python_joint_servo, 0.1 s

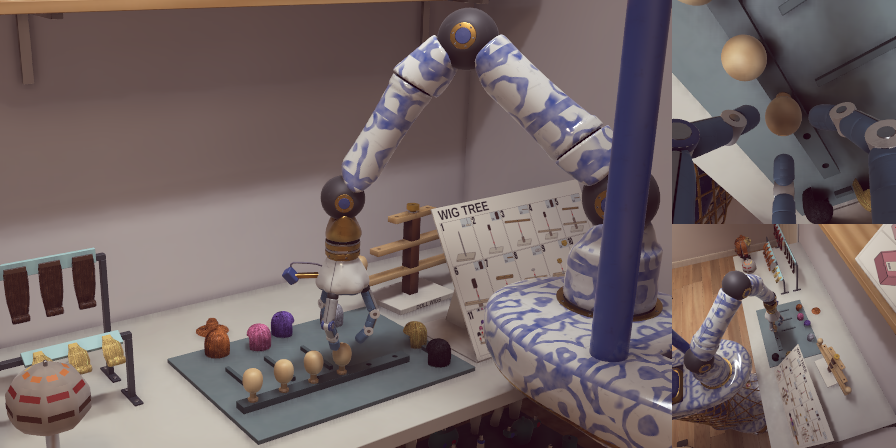R joints -23 44 18 110 -25 31 119, 407 263 94, 0 -1 -100, 49 -87 1, 44, tips 0 -30 147, 26 15 147, -26 15 147. Torso joints 588. Base. Camera -735 1090 747, 78 -55 -30, -58 -82 1
arm.servo_j([-0.398, 0.763, 0.315, 1.915, -0.442, 0.541, 2.073])
arm.gripper.move(0.044)
arm.move_thumb(0.000, -0.030, 0.147)
arm.move_index(0.026, 0.015, 0.147)
arm.move_middle(-0.026, 0.015, 0.147)
torso.move(0.588)
base.move(0.000, 0.000, 0.000)

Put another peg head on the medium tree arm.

arm.servo_j([-0.420, 0.803, 0.288, 1.911, -0.454, 0.500, 2.086])
